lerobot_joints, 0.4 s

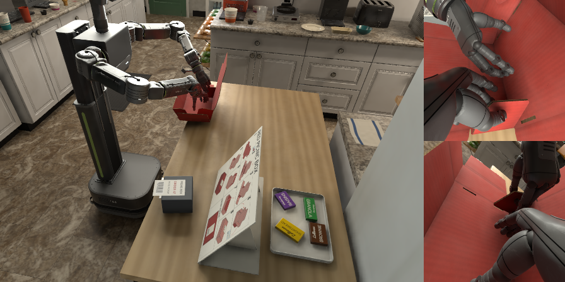R joints 84 29 -100 85 103 -42 -28, 542 -8 912, 0 2 -100, 24 97 2, 81, tips 14 -7 103, 18 89 104, 1 89 106, -11 90 102, -24 88 86. L joints 84 45 -98 107 55 -43 4, 563 105 940, 37 18 -91, -43 90 0, 17, tips 14 -30 104, 19 -79 107, 6 -41 105, -9 -36 47, -19 -35 43. Torso joints 732. Base. Camera 847 -1320 1757, -13 76 -63, 98 19 3
{"right_j1.pos": 83.7, "right_j2.pos": 28.7, "right_j3.pos": -99.6, "right_j4.pos": 85.2, "right_j5.pos": 103.2, "right_j6.pos": -41.6, "right_j7.pos": -28.1, "right_grip.pos": 100, "right_thumb_x.pos": 13.5, "right_thumb_y.pos": -6.9, "right_thumb_z.pos": 103.0, "right_index_x.pos": 17.7, "right_index_y.pos": 89.0, "right_index_z.pos": 104.2, "right_middle_x.pos": 0.8, "right_middle_y.pos": 89.2, "right_middle_z.pos": 106.3, "right_ring_x.pos": -10.7, "right_ring_y.pos": 89.8, "right_ring_z.pos": 102.1, "right_little_x.pos": -23.6, "right_little_y.pos": 88.0, "right_little_z.pos": 85.7, "left_j1.pos": 84.0, "left_j2.pos": 45.0, "left_j3.pos": -97.8, "left_j4.pos": 106.9, "left_j5.pos": 54.7, "left_j6.pos": -42.8, "left_j7.pos": 4.3, "left_grip.pos": 21, "left_thumb_x.pos": 14.0, "left_thumb_y.pos": -30.3, "left_thumb_z.pos": 103.6, "left_index_x.pos": 19.2, "left_index_y.pos": -78.6, "left_index_z.pos": 107.1, "left_middle_x.pos": 5.8, "left_middle_y.pos": -41.1, "left_middle_z.pos": 105.0, "left_ring_x.pos": -8.9, "left_ring_y.pos": -36.1, "left_ring_z.pos": 47.0, "left_little_x.pos": -18.5, "left_little_y.pos": -35.2, "left_little_z.pos": 42.6, "t1.pos": 731.8, "forward.pos": 0.0, "left.pos": 0.0, "turn_left.pos": 0.0}

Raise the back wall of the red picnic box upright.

{"right_j1.pos": 92.1, "right_j2.pos": 45.2, "right_j3.pos": -98.3, "right_j4.pos": 101.7, "right_j5.pos": 102.5, "right_j6.pos": -39.1, "right_j7.pos": -8.4, "right_grip.pos": 100, "right_thumb_x.pos": 12.5, "right_thumb_y.pos": -10.9, "right_thumb_z.pos": 103.0, "right_index_x.pos": 17.7, "right_index_y.pos": 88.9, "right_index_z.pos": 104.3, "right_middle_x.pos": 2.1, "right_middle_y.pos": 89.7, "right_middle_z.pos": 106.1, "right_ring_x.pos": -10.7, "right_ring_y.pos": 89.7, "right_ring_z.pos": 102.1, "right_little_x.pos": -23.4, "right_little_y.pos": 88.2, "right_little_z.pos": 85.6, "left_j1.pos": 84.1, "left_j2.pos": 45.1, "left_j3.pos": -97.9, "left_j4.pos": 107.0, "left_j5.pos": 54.7, "left_j6.pos": -43.1, "left_j7.pos": 4.4, "left_grip.pos": 3, "left_thumb_x.pos": 18.2, "left_thumb_y.pos": -41.0, "left_thumb_z.pos": 99.8, "left_index_x.pos": 19.8, "left_index_y.pos": -79.2, "left_index_z.pos": 107.3, "left_middle_x.pos": 3.8, "left_middle_y.pos": -30.1, "left_middle_z.pos": 98.8, "left_ring_x.pos": -9.1, "left_ring_y.pos": -36.3, "left_ring_z.pos": 47.0, "left_little_x.pos": -18.2, "left_little_y.pos": -35.2, "left_little_z.pos": 42.4, "t1.pos": 729.5, "forward.pos": 0.0, "left.pos": 0.0, "turn_left.pos": 0.0}
